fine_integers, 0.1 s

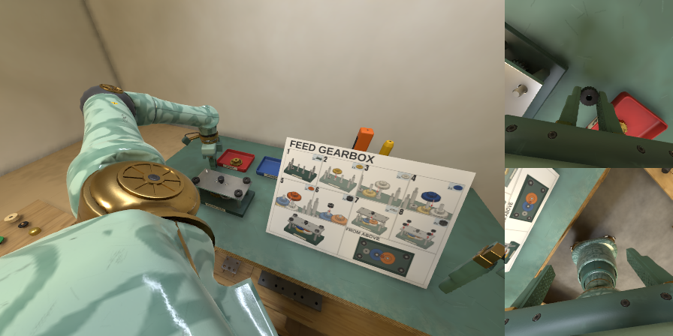R 411 -26 249, 0 0 -100, 0 -100 0, 110. L 273 684 52, 0 1 -100, 44 90 0, 25. Base. Head 62 39. Camera 131 76 524, 37 69 -63, 88 -47 0
41064,-2631,24876,31411,-7,-20,11000,27270,68435,5241,-7030,-30584,-70,2468,0,0,0,10817,6767

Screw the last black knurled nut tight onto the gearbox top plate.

41066,-2643,24912,31416,-4,-8,11000,27089,68181,6801,951,-31344,-48,29,-4,5,1,10813,6767
